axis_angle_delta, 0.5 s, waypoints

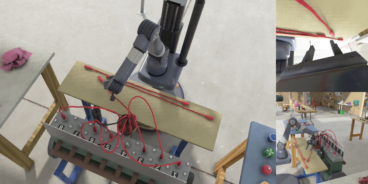R 375 -197 107, -52 -40 -76, 62 -78 -1, 55. Base. Camera 1100 217 1419, -47 -15 -87, -37 93 4

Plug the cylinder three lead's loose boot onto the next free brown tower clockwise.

position: -3.0 -8.5 -3.8; rotation: -0.32 0.26 0.91 20.9
base: 0.0 0.0 0.0
